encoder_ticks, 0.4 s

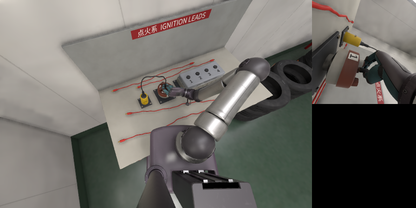R joints 42 75 20 105 -111 -71 -67, 482 76 123, 80 58 -17, -55 81 21, 6, tips 3 38 121, 23 57 125, 5 61 126, -10 43 56, -22 42 51. Torso joints 824. Base. Camera 1 152 838, 43 -1 -90, -2 -100 0
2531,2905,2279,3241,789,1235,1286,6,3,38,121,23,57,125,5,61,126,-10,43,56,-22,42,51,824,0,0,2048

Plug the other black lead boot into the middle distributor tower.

2523,2849,2279,3285,813,1307,1233,0,23,86,87,18,27,108,4,31,107,-10,43,56,-22,42,51,823,0,0,2048
